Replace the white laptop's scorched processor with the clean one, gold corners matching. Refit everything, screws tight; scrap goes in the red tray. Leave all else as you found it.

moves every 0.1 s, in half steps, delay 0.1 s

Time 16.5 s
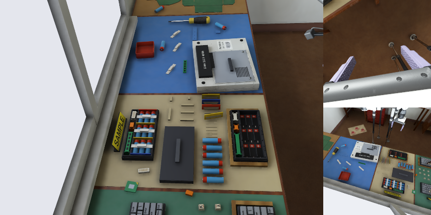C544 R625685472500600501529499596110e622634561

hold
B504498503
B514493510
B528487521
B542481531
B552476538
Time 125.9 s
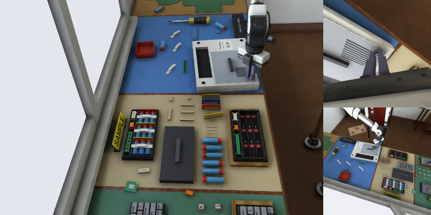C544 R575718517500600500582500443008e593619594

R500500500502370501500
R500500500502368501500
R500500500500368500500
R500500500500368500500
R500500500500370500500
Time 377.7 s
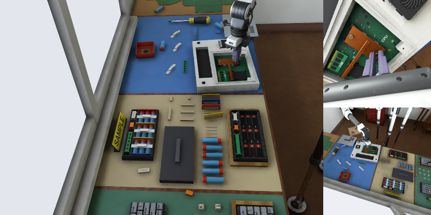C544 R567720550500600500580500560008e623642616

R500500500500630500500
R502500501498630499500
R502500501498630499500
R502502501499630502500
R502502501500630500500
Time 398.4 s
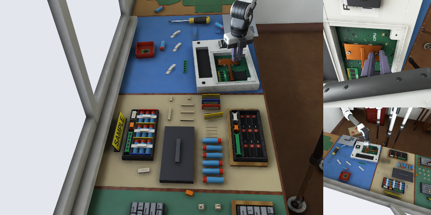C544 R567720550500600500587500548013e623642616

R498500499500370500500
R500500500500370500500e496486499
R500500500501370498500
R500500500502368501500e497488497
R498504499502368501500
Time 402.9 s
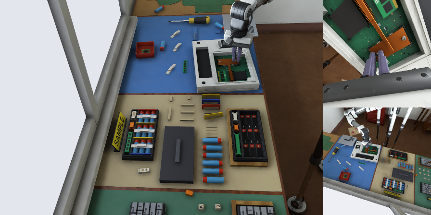C544 R566721550500600500408500539008e628670614

R500500500500500500500
hold
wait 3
R500500500500500500510
R500500500500500500505
hold
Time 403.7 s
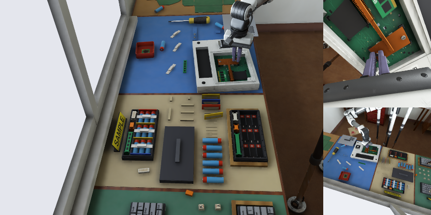C544 R566721550500600500408499540016e628670614

hold
hold
hold
R502498501500472500500
R502498501501424498500
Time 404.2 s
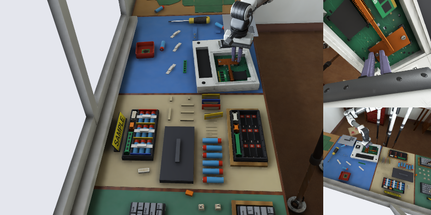C544 R567721550500600500406500534013e628670614

R502496501501386498500
R501498498500370500500e493464508
R500500500500368500500
R500500500500370500500
R499498502500370500500
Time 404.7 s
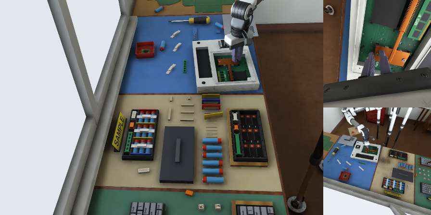C544 R567720550500600500423500436013e627660616

R500500500500370500500e497472503
R500500500500370500500
R500500500500370500500
R500500500500368500500e493474502
R500500500502368501500
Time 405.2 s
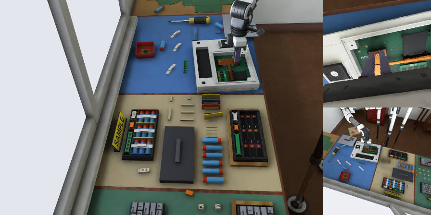C544 R567721550500600500524500403013e625653617

R500500497500370500500
R500498500500370500500
R500500500500370500500
R499500502502370501500e497482500
R500500500502368501500
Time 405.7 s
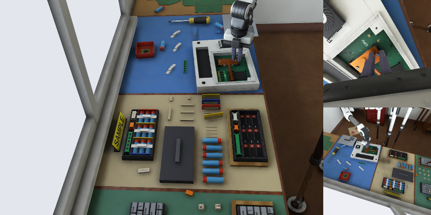C544 R567720550500600500598500479013e624647617

R500500500501368498500
R500498500501370498500
R501502498500370500500
R500500500500370500500
R499500502500370500500
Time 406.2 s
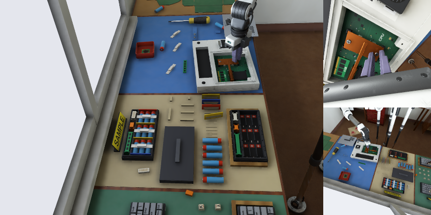C544 R567721550500600500561500579013e623642617

R498500499500370500500
R500500500502368501500
R500500500503368500500
R500502500503370500500
R500504500501396498500
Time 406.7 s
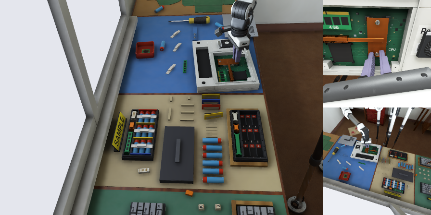C544 R567721550500600500456500590013e622639616

R500502500500444500500
hold
R500500500
R500500500500500500500
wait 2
R500500500500500500487
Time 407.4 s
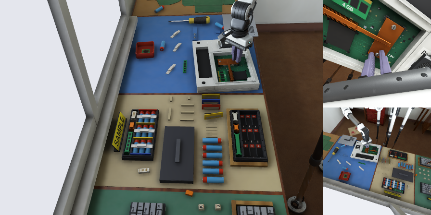C544 R567721550500600500435500576013e622638616

hold
hold
hold
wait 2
R500500500500508500500
R500500500500550500500
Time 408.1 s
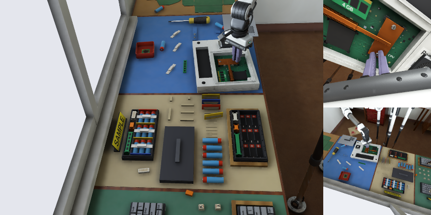C544 R567721550500600500436500577008e622638616

R500500500500596500500
R500500500498624499500
R500500500497630500500
R500500500499632502500
R500500500500630500500
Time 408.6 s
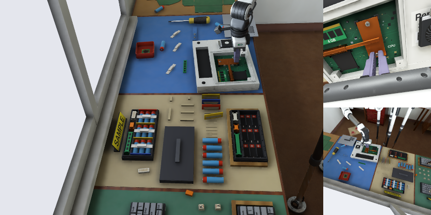C544 R567721550500600500527500596008e623640616

R500500500500630500500
R500500500500630500500
R502500501499632502500
R502500501499632502500
R502500501499630502500
